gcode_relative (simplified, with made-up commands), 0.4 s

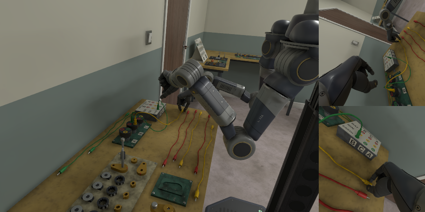R 491 -225 815, 1 0 -100, 100 -1 1, 1, tips 15 34 125, 16 56 125, 6 44 73, -10 41 65, -21 39 59. L 504 143 1035, 57 -18 -80, -15 94 -32, 7, tips 15 -31 124, 16 -63 125, 6 -43 74, -10 -40 66, -22 -39 60. Base. Camera 268 914 1333, 28 -87 -40, -94 -33 6

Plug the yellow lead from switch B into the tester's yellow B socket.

T1 G91 G1 X-0.2 Y0.0 Z6.3 A0.0 B0.0 C0.0 S0.4
T1 M100 (thumb) 0.1 2.9 -0.8
T1 M100 (index) 0.1 -1.3 -0.5
T1 M100 (middle) 0.0 0.1 -2.8
T1 M100 (ring) 0.1 -0.1 -3.1
T1 M100 (little) 0.7 0.5 -2.7
T2 G91 G1 X0.6 Y-1.3 Z0.2 A0.0 B0.0 C0.0 S7.5
